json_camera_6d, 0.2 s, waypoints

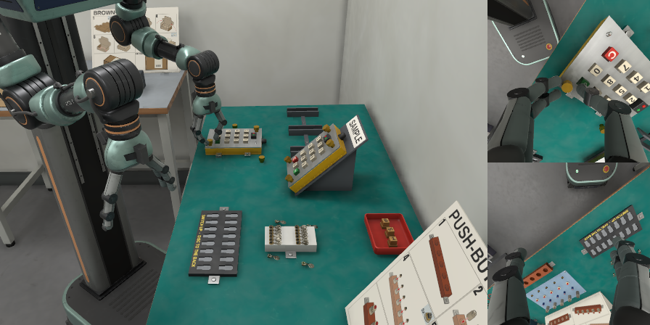R -199 73 790, 4 84 54, 61 -45 66, 126, tips 0 -75 146, 12 74 147, -12 74 147. L -105 -78 1296, 4 84 53, 85 -31 42, 23, tips 0 20 145, 12 -19 147, -12 -19 146. Base. Camera 679, -4 -84 -54
{"right": {"position": [-0.199, 0.073, 0.790], "rotation": [-0.794, -0.299, 0.529, 0.606, -0.448, 0.657], "gripper": 0.126, "thumb": [0.000, -0.075, 0.146], "index": [0.012, 0.074, 0.147], "middle": [-0.012, 0.074, 0.147]}, "left": {"position": [-0.105, -0.078, 1.296], "rotation": [-0.521, -0.436, 0.734, 0.852, -0.310, 0.421], "gripper": 0.023, "thumb": [0.000, 0.020, 0.145], "index": [0.012, -0.019, 0.147], "middle": [-0.012, -0.019, 0.146]}, "base": [0.000, 0.000, 0.000]}

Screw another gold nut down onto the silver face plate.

{"right": {"position": [-0.199, 0.073, 0.790], "rotation": [-0.794, -0.298, 0.529, 0.606, -0.447, 0.658], "gripper": 0.126, "thumb": [0.000, -0.075, 0.146], "index": [0.012, 0.074, 0.147], "middle": [-0.012, 0.074, 0.147]}, "left": {"position": [-0.105, -0.079, 1.296], "rotation": [-0.521, -0.436, 0.734, 0.852, -0.310, 0.421], "gripper": 0.023, "thumb": [0.000, 0.020, 0.145], "index": [0.012, -0.019, 0.146], "middle": [-0.012, -0.019, 0.146]}, "base": [0.000, 0.000, 0.000]}
